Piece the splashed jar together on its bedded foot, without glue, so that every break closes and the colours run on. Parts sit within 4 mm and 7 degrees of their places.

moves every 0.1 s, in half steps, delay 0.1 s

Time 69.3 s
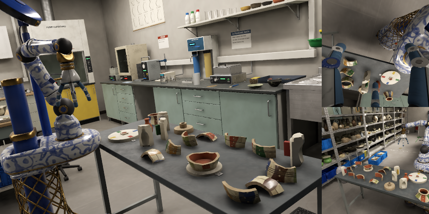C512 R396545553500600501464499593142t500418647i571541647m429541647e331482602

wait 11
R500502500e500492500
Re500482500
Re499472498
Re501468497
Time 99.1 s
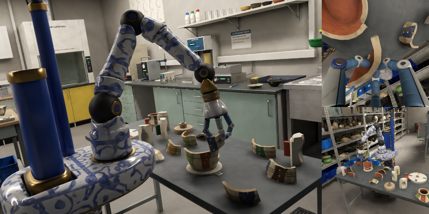C512 R546586481515598484583479449005t500481632i506504632m495504631e478470508

R469496548505412513500
R469498548502412512500
R469498548502412512500
R470498550500412513500e494494489
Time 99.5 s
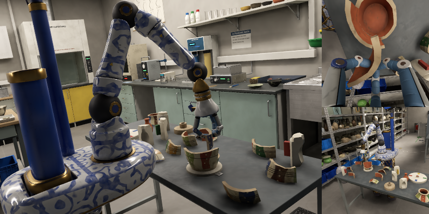C512 R539586492513599496599488511005t500481632i506504632m495504631e474465497

R471498552498412513500
R467498554495410512500
R467498554492412511500
R467498554491412509500
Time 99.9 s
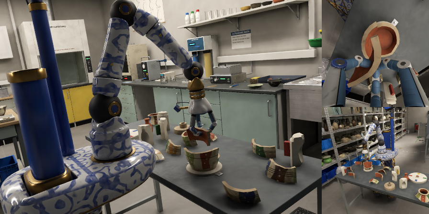C512 R532585503504600500571497570005t500481632i506504632m495504631e473464496

R465500557490412507500
R464502560489412506500
R460506562488412504500
R459512564489412501500
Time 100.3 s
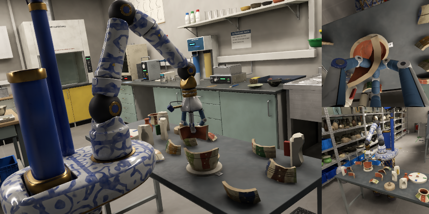C512 R524586515501600494513506599005t500481632i506504632m495504631e471464498

R459522564488412499500
R467544549489418497500
R480564531492428497500
R492568511496456497500
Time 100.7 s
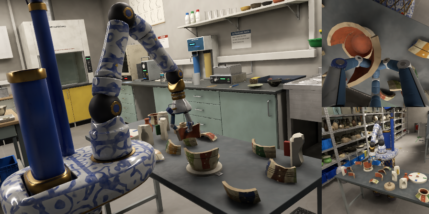C512 R516591527508599487450515585005t500481632i506504632m495504631e470466505

R501558497499484498500
R503534494
R503512496
hold
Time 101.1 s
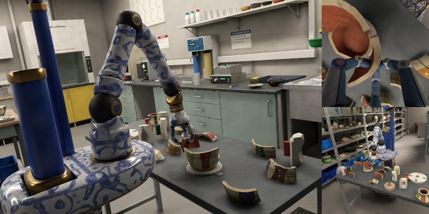C512 R516603528511598487434517573005t500481632i506504632m495504631e475471512

hold
hold
hold
hold
R502500499501500502500
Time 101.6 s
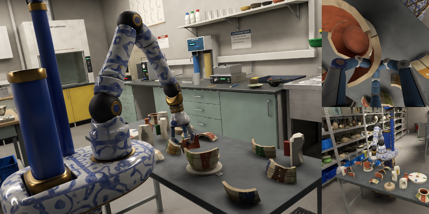C512 R516604528511598487435517574005t500481632i506504632m495504631e475471512

R504502495502502504500
R508504494503502505500
R508504494505502504500
R508504494505502504500e512502493
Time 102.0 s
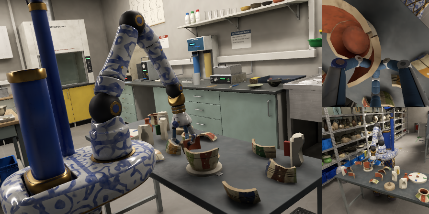C512 R517604527508599489435514575005t500481632i506504632m495504631e478472511

R505504493503502505500
R505506493
R506508494501500502500
R504508495
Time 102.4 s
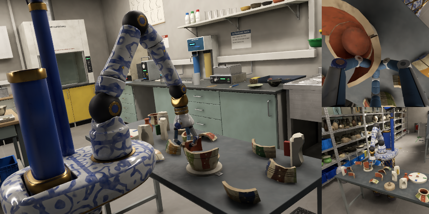C512 R518606526506599490435511576005t500481632i506504632m495504631e481472510

R503506496
R502506499
R500506500
R500504500
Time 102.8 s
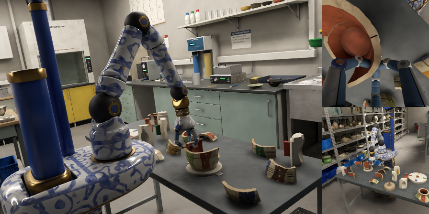C512 R519608526505599491435511576005t500481632i506504632m495504631e482474511

hold
hold
R500500500t500506497i492495494m507495494
Rt500502499i497498498m503498498
Rt500499500i501500500m499500500
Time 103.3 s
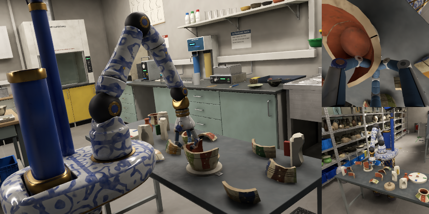C512 R519608526505599491435511576005t500481632i506504632m495504631e483474511

Rt500499500i501501500m499501500
R500494500t500498500i501501500m499501500
R500488500t500498500i502501500m498501500
R498476501t500494500i506503500m494503500
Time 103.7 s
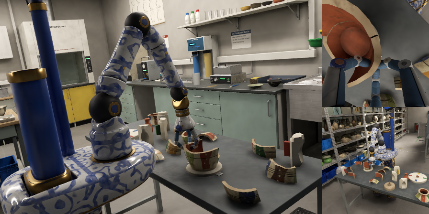C512 R519608526505599491435511576009t500480632i508505632m494505632e482474511

R494466506500498500500t500490501i513507500m485508500
R476466519505484504500t500488503i517510500m482510500
R457470534510468511500t500492503m486508501
R442478544515450519500t500497501
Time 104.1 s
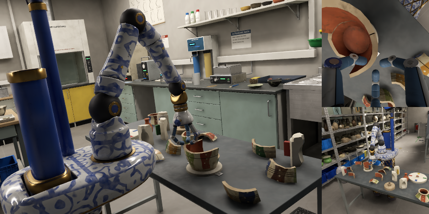C512 R516602528505600492432509572034t500469634i519511632m481512632e479470507

R435484548518434526500t500501498m496501500
R436488550517426532500t500503498
R438492549514424535500t500502498m499500500
R438494551511424537500e547528511
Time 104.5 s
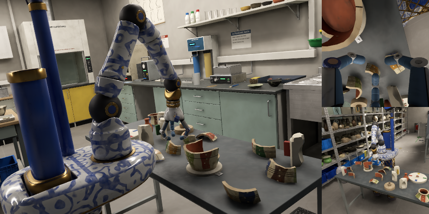C512 R503598538488599502407489536047t500467634i527516632m473515632e481469500

R439496552504424538500e548538531
R438498553498424539500e549550549
R436502554495424537500
R437514552490430532500
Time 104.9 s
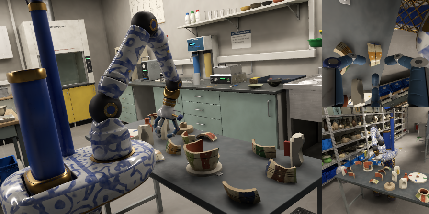C512 R489596548463592490410462481047t500468632i527516632m473516633e490476507

R442530544487438527500
R458542524491460518500
R476544501497482508500
R489528492
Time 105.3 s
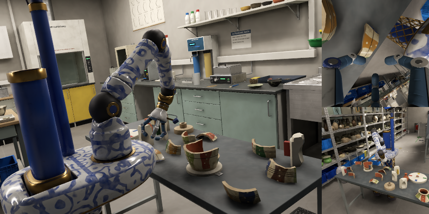C512 R477602556455582465435443450047t500468632i527516632m473516633e496491522

R495510496
hold
hold
hold
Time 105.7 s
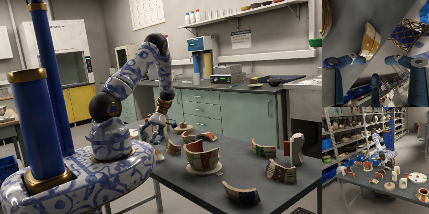C512 R475605555455582464437442448047t500468632i527516632m473516633e497494524

hold
hold
R500516500
R501532497
R501542497
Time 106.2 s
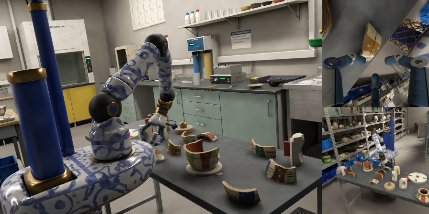C512 R475608555455582464437443448047t500468632i527516632m473516633e497494524

R499544498
R499538498
R495534496t500496504
R490526489t500492508
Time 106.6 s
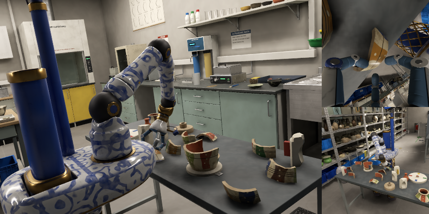C512 R475616555455582464436443448044t500472630i527516632m473516633e500499527

R486506487t500498502
R483498484
R481498485t500501499
R485490490
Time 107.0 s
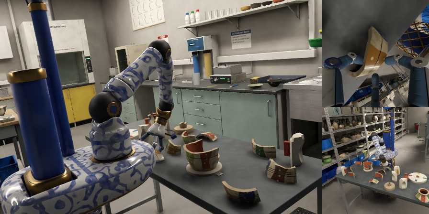C512 R472618552455582464437443448047t500468633i527516632m473516633e500500528

R489482492
R487480489
R485482488
R482486487
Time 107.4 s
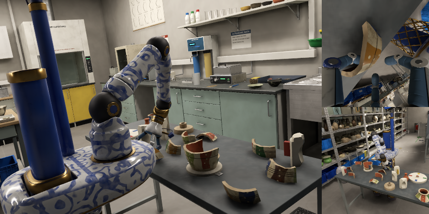C512 R469615550455582464436443448047t500468633i527516632m473516633e499497526

R482490487
R489494492
R496496497t500501499
hold
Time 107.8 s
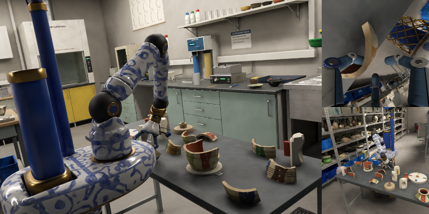C512 R466613548455582464436443448047t500468633i527516632m473516633e497494525

hold
R497502499500500496500t500499501i498498500m502499500
R495502498501502493500i493496500m507496500
R494502497503502492500i490494500m510494500
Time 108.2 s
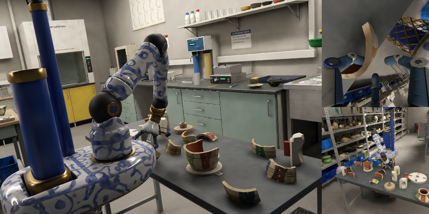C512 R466613548457583464435444448045t500468633i526515632m474515633e497494525

R495504498502502490500i490494500m510494500
R495504498502502490500i490494500m511494500e477486508
R495504498502502490500t500502499i498499499m502499499
R495502496503502492500t500508496i494497494m506497494
